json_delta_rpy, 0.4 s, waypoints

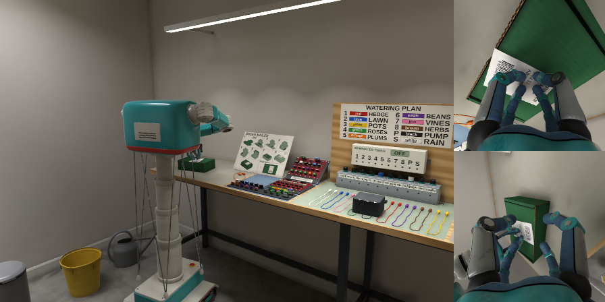R 335 -18 999, 69 -3 -72, -49 71 -50, 59, tips 0 -36 123, 37 0 124, 0 36 123, -37 0 123. L 459 78 936, 0 -1 -100, 9 100 -1, 21, tips 0 17 124, 17 0 123, 0 -17 123, -17 0 123. Base. Camera -1503 -1262 1454, 86 47 -20, 48 -88 -2

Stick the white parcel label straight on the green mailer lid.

{"right": {"position": {"x": -0.3, "y": 0.3, "z": 0.2}, "thumb": {"thumb_x": 0.0, "thumb_y": -0.1, "thumb_z": 0.0}, "index": {"index_x": -0.4, "index_y": 0.0, "index_z": -0.1}, "middle": {"middle_x": 0.0, "middle_y": 0.0, "middle_z": 0.1}, "ring": {"ring_x": -0.1, "ring_y": 0.0, "ring_z": -0.1}}, "left": {"position": {"x": -24.6, "y": 0.5, "z": 8.8}, "rotation": {"roll": -0.2, "pitch": 0.1, "yaw": 0.0}, "thumb": {"thumb_x": 0.0, "thumb_y": -0.1, "thumb_z": -1.1}, "index": {"index_x": 0.6, "index_y": 0.0, "index_z": 0.6}, "middle": {"middle_x": 0.0, "middle_y": -0.4, "middle_z": 0.0}, "ring": {"ring_x": -0.8, "ring_y": 0.0, "ring_z": 0.6}}, "base": {"forward": 0.1, "left": 0.0, "turn_left": 0.0}}
